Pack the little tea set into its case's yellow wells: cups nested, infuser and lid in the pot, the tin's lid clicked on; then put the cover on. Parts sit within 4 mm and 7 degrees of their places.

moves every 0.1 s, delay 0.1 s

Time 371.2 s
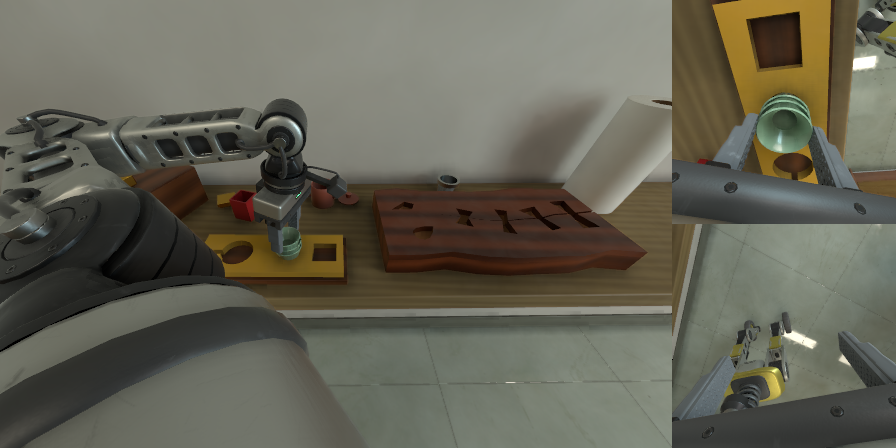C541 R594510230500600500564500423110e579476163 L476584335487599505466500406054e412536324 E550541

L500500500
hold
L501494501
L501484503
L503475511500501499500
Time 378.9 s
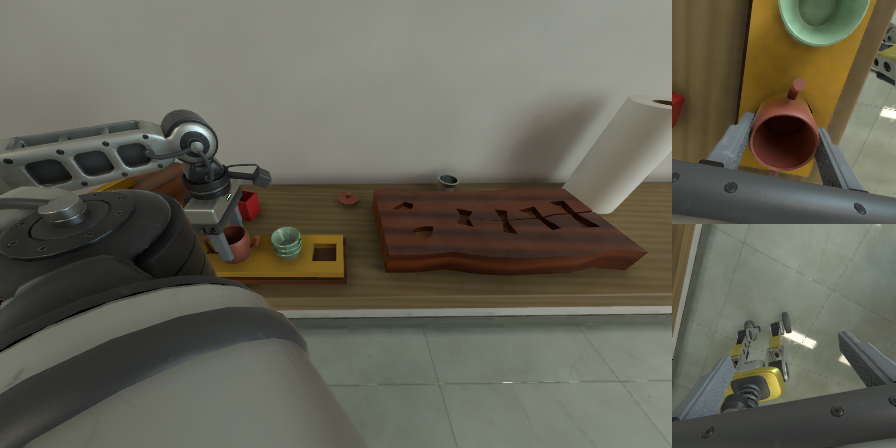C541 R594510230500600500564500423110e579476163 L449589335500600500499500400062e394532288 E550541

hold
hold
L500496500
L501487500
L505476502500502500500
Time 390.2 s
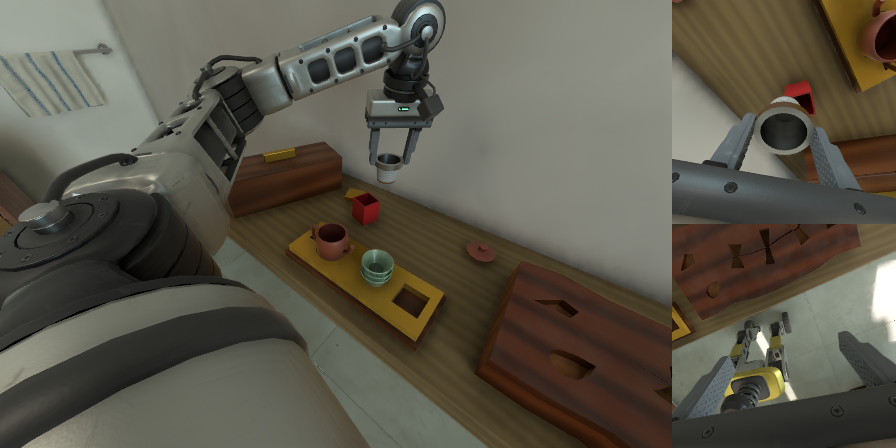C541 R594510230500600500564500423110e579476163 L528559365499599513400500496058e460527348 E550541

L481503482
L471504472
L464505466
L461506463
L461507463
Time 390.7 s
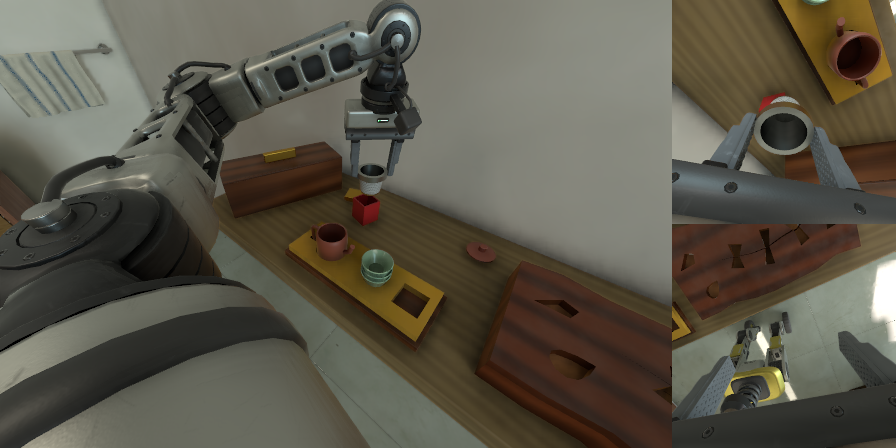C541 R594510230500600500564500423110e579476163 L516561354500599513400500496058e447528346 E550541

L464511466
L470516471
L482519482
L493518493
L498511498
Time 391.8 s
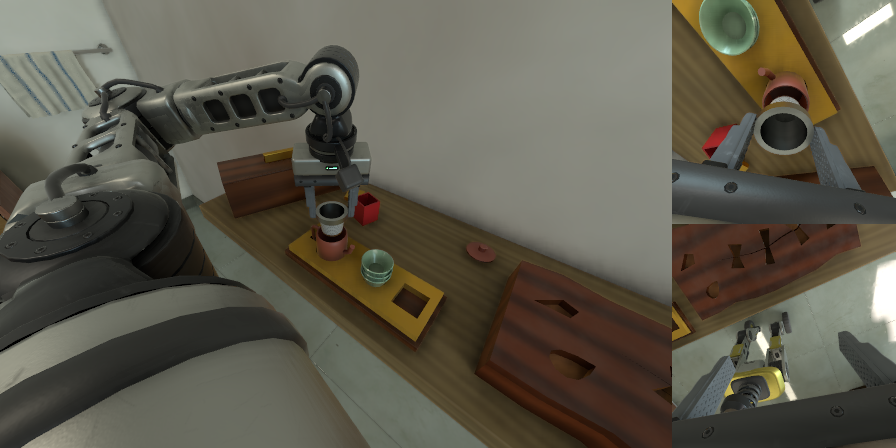C541 R594510230500600500564500423110e579476163 L499571337499599513400500496058e429531338 E550541

L499505499
L499505500
L500505500
L501506500
L500506500
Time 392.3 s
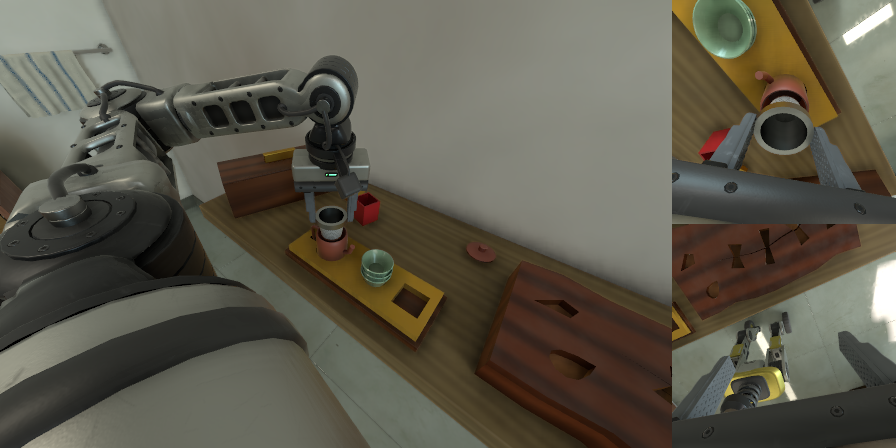C541 R594510230500600500564500423110e579476163 L498573337499599513400500496058e428532338 E550541

L500505500
L500505500
L500506500
L500506500
L500505500
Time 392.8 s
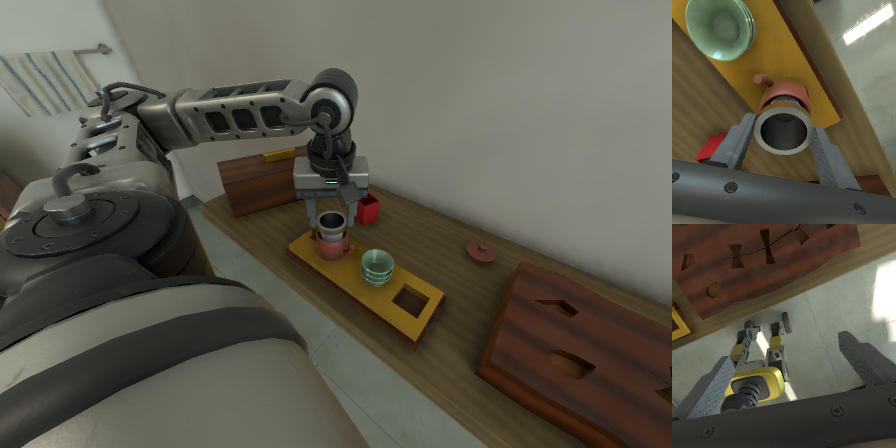C541 R594510230500600500564500423110e579476163 L499576337499599513400500496058e428532337 E550541

L500505500
L500506500
L500506500
L500505500
L500505500
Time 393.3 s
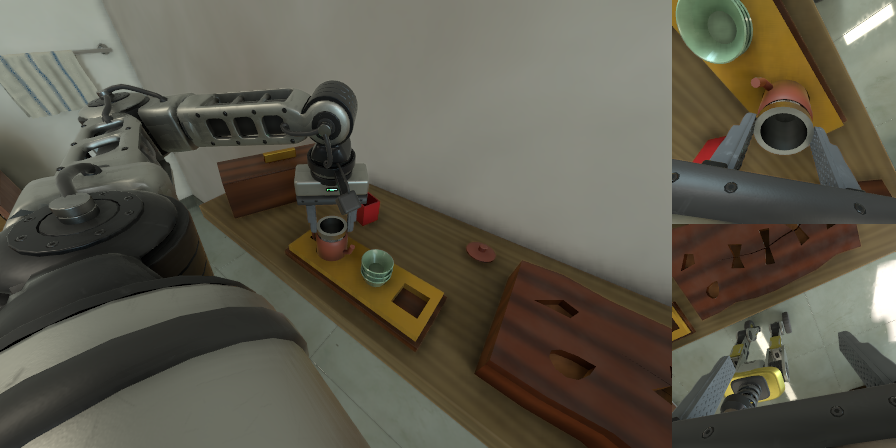C541 R594510230500600500564500423110e579476163 L499579337499599513400500496058e428532337 E550541

L500505500
L500503500
hold
hold
L500501500500500500511
hold
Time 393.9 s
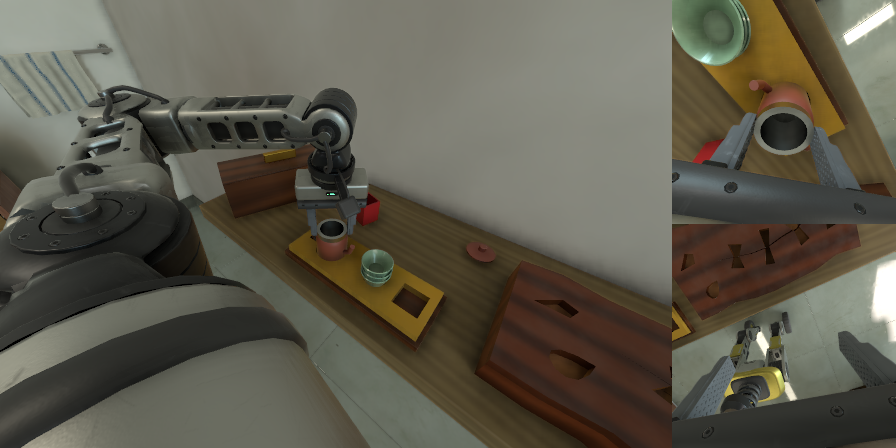C541 R594510230500600500564500423110e579476163 L499581337499599513400500496058e427533337 E550541

hold
hold
L500494500
L502483500
L510473501
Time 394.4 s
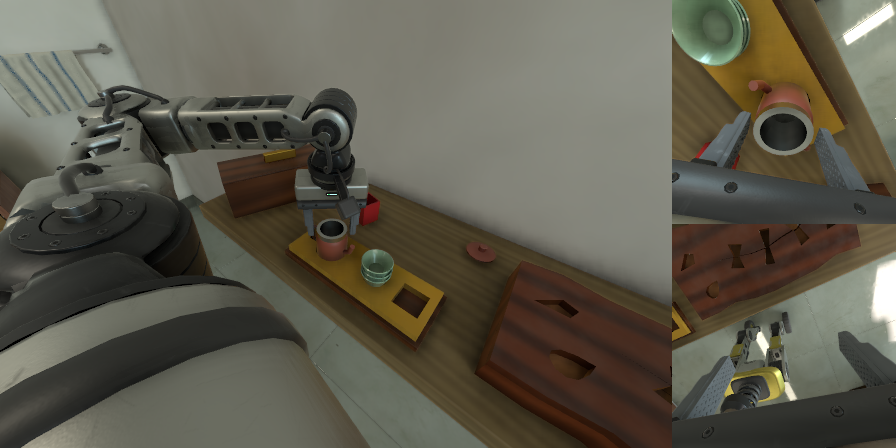C541 R594510230500600500564500423110e579476163 L498581337499599513400500496069e427532337 E550541

L522467501499500500500
Re500500500 L535473501498500500500e541492519
L545486501498500500500
L551497502498500500469
L552504502498500500500
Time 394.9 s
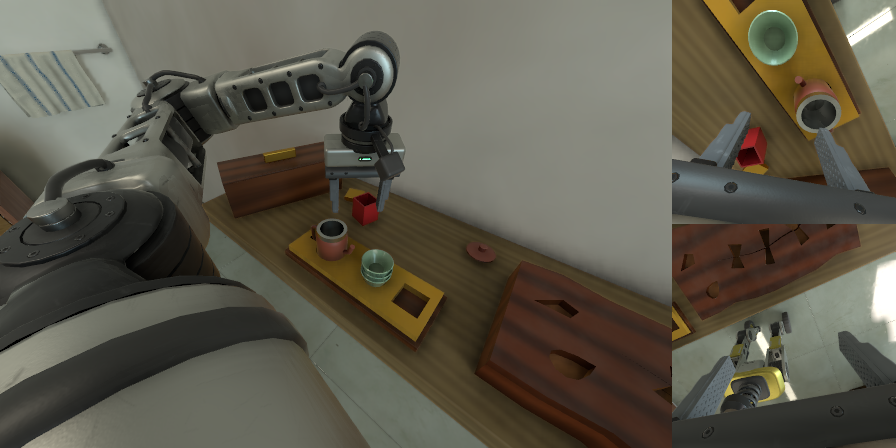C541 R594510230500600500564500423110e579476163 L513567337499599510400500496069e444530345 E550541

L552506502498500500500
L552506501498500499500
L552506501498500499500
L552507502498500499500
L552507503498500499500e545499493
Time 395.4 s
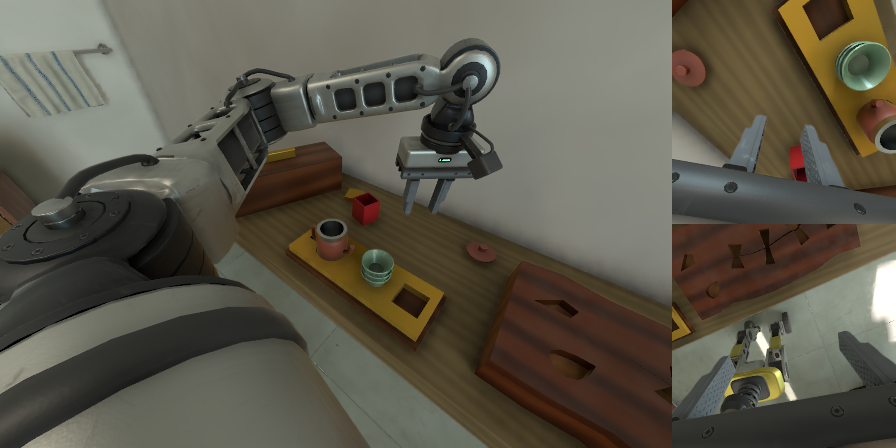C541 R594510230500600500564500423110e579476163 L539569338499600506400499496038e473530348 E550541

Re500500500 L552506502498500499500e546497489
L551508502498500499500
L549511502498501499500
L542517502
L530526502499500499500
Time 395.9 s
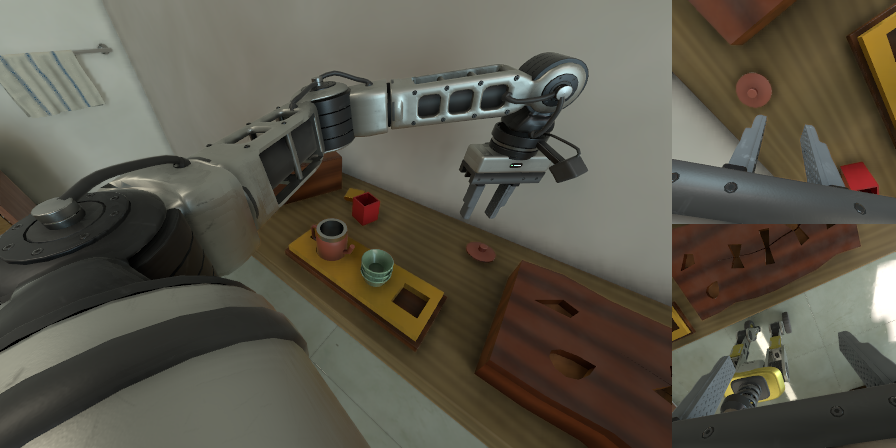C541 R594510230500600500564500423110e579476163 L567573339499600501400499496038e499530341 E550541

L518529502
L508525502
L503516501
hold
hold
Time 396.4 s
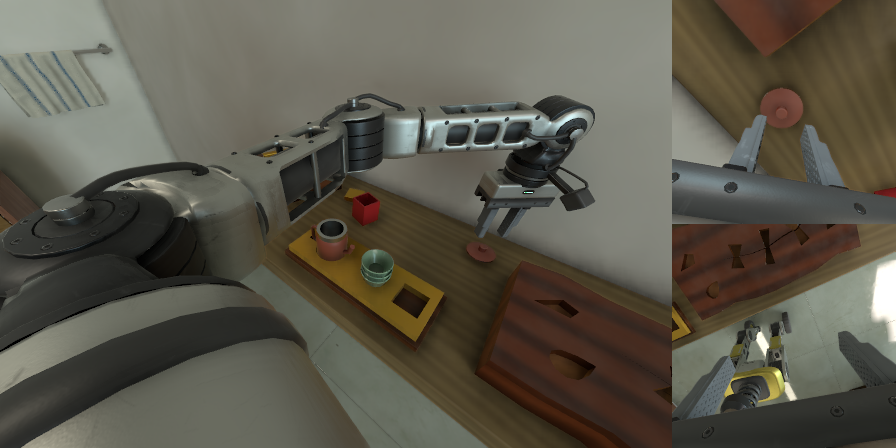C541 R594510230500600500564500423110e579476163 L579586339500600500400500496038e507535337 E550541

hold
L500507501
L501514501
L501520500
L502521500
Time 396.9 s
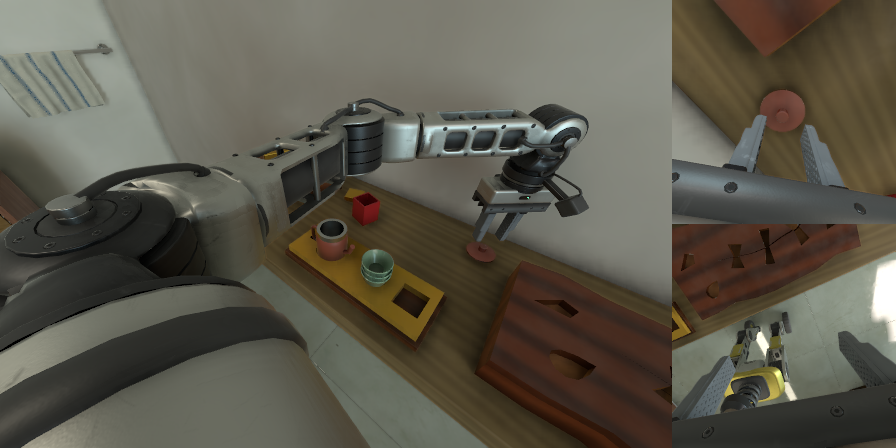C541 R594510230500600500564500423110e579476163 L579589339500600500400500496038e507537337 E550541

L501518500
L500512500
L499506500
hold
hold
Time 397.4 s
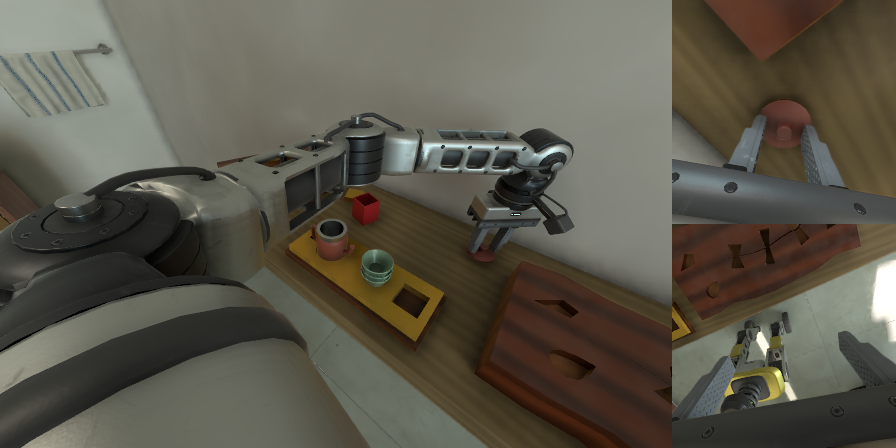C541 R594510230500600500564500423110e579476163 L579597339500600500400500496038e507541336 E550541

L500500500500500500462
hold
hold
hold
L500498500
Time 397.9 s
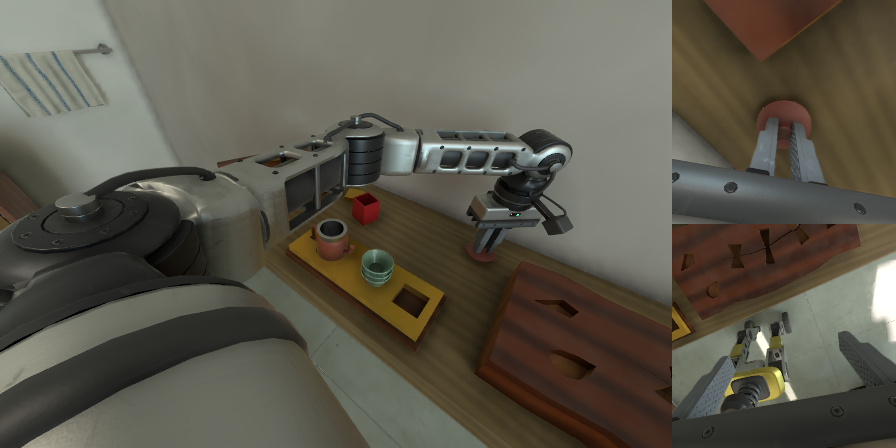C541 R594510230500600500564500423110e579476163 L579597339500600500400500496014e507541336 E550541

L499488500
L496476500
L487466500
L477461499
L465466499
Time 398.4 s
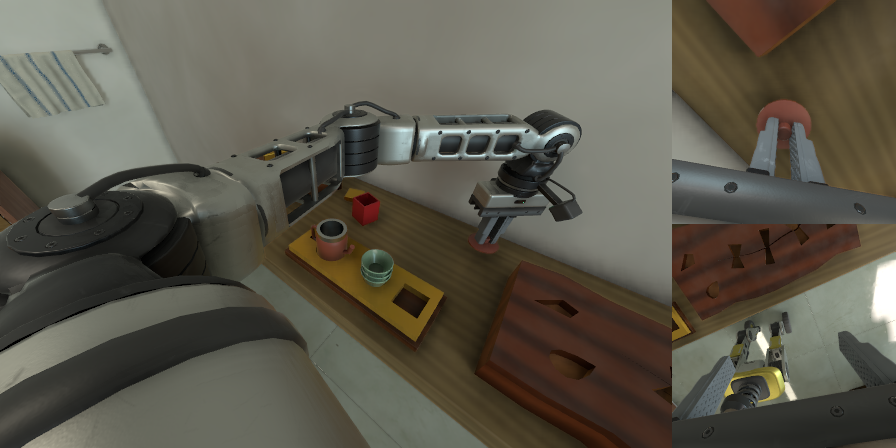C541 R594510230500600500564500423110e579476163 L578590339500600500400500496014e504536338 E550541

L455475499
L450483499
L449487498
L448488498
L448488498
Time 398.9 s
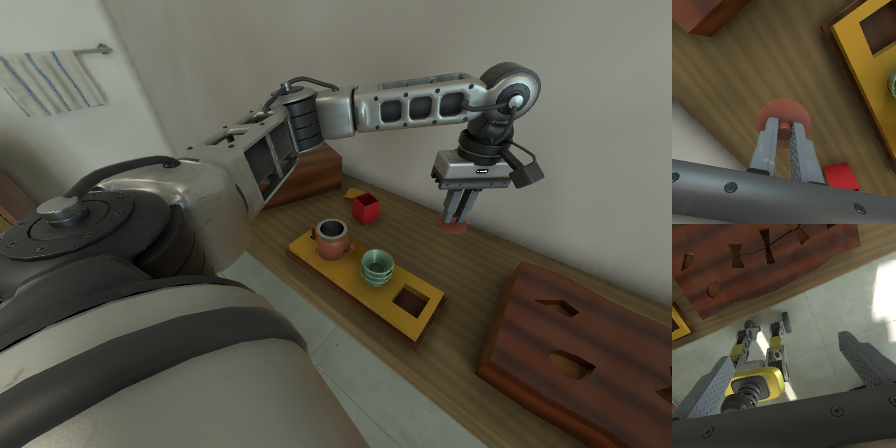C541 R594510230500600500564500423110e579476163 L553575338501600501400501496014e482532347 E550541

L448489498
L448489498
L448489499
L447489499
L448489498
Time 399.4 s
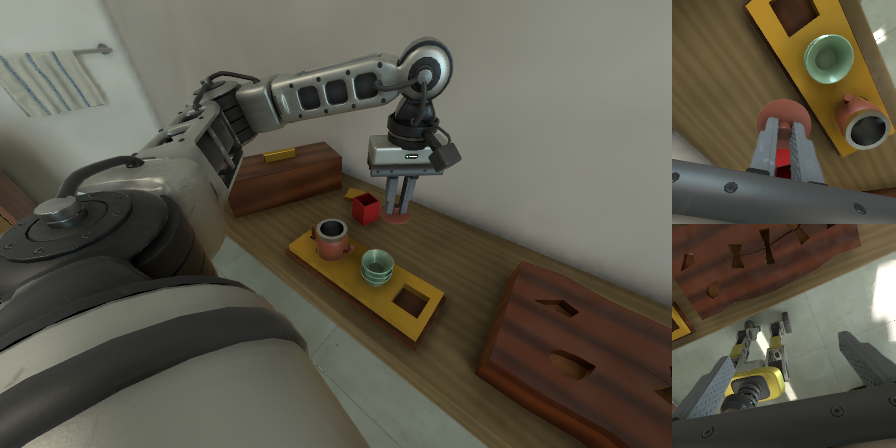C541 R594510230500600500564500423110e579476163 L525568338501600501400501496014e455531348 E550541

L450492498
L457505498
L467517499
L481521500
L493518500
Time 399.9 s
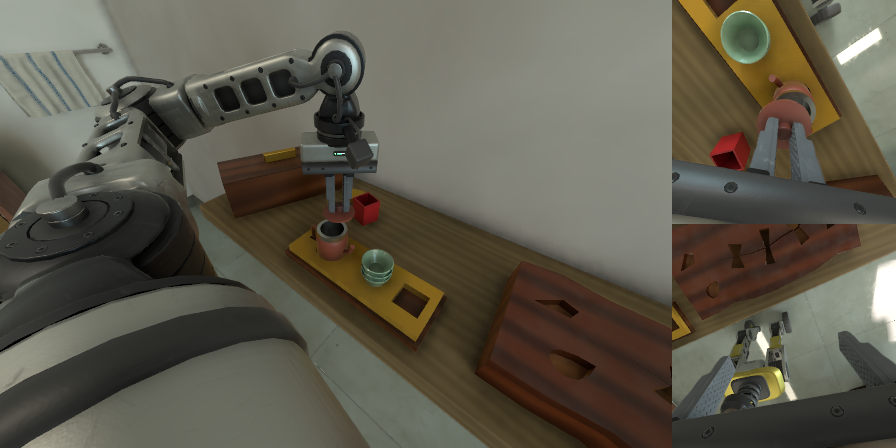C541 R594510230500600500564500423110e579476163 L500569337500600500400500496014e430531339 E550541

L499510500
L500503500
hold
hold
hold
L500502501
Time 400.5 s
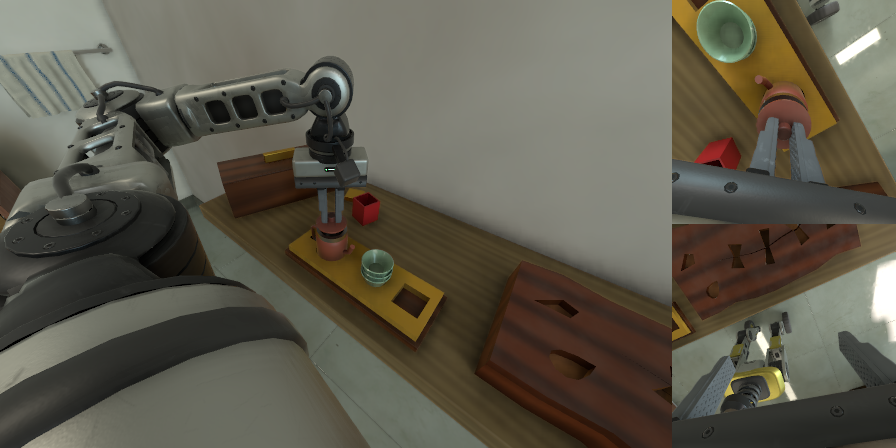C541 R594510230500600500564500423110e579476163 L498574337500600500400500496014e427532337 E550541

L500504501
L500504501
L501504500
L501504500
L500505500
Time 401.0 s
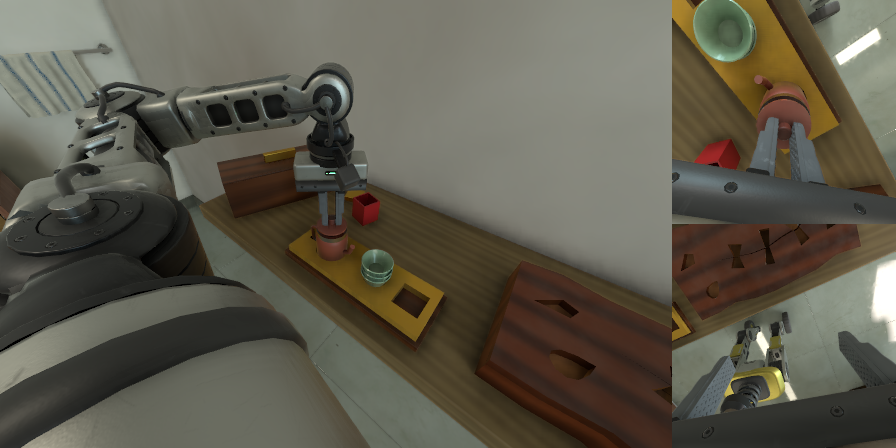C541 R594510230500600500564500423110e579476163 L499576337500600500400500496014e427532337 E550541

L500505500
L500504500
hold
hold
L500500500
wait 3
L500500500500500500514
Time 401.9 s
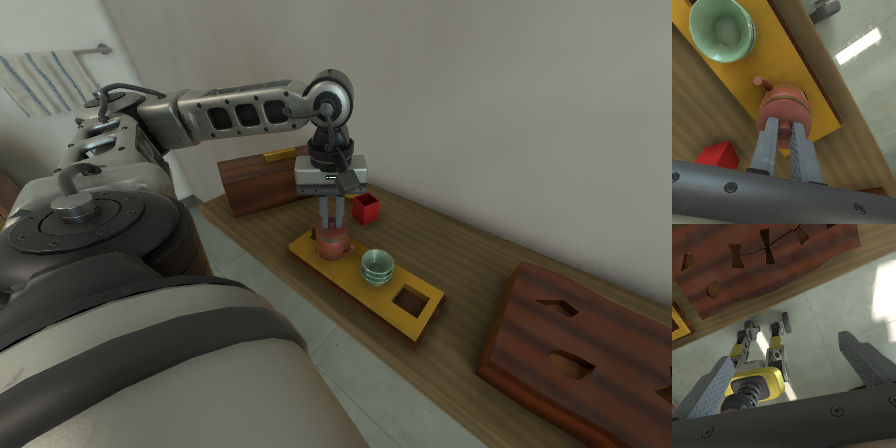C541 R594510230500600500564500423110e579476163 L499577337500600500400500496014e427532337 E550541

hold
hold
hold
L500496501
L501486502500499500500
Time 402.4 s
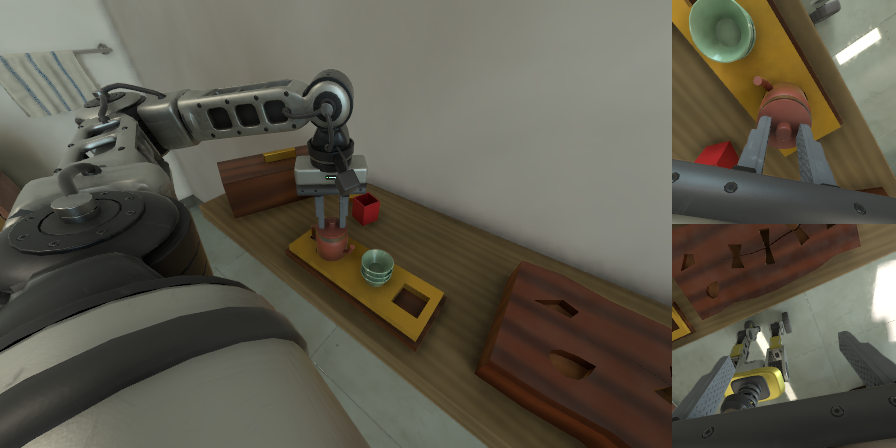C541 R594510230500600500564500423110e579476163 L499577337500600500400500496028e427532337 E550541

L505478508500496500500
L513476521500491500500
L521481533500486500500
L525492541500483500500
L526502543500482500540
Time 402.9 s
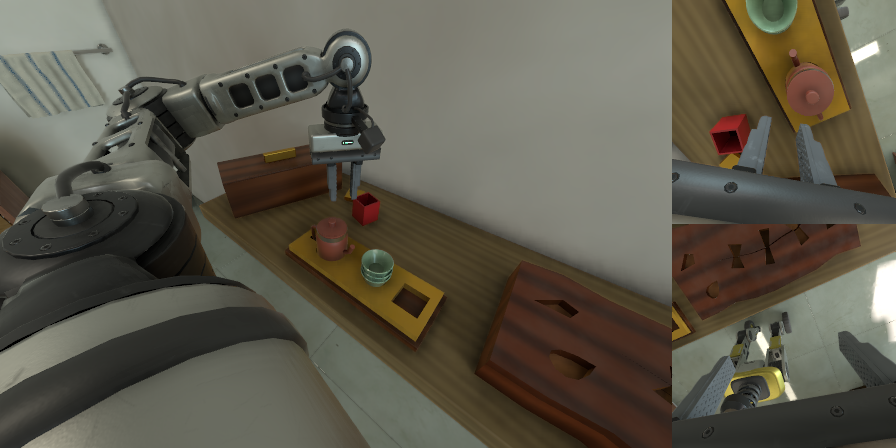C541 R594510230500600500564500423110e579476163 L505567348500600500402500480028e434532341 E550541

L526506544500482500540
L524509542501483500536
L521517535501485500500
L516522526501489500500
L508522514501494500500e508502502
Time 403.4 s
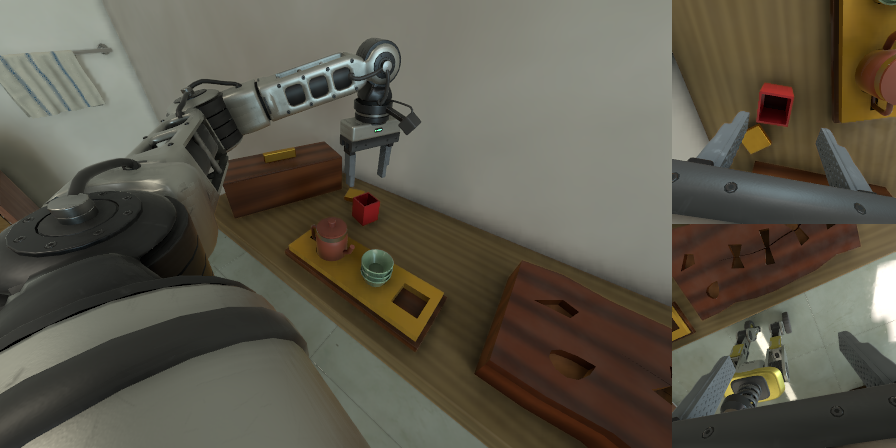C541 R594510230500600500564500423110e579476163 L518572369500600499413499451072e450533347 E550541

L502517505
L500509501
hold
hold
hold
L499509499
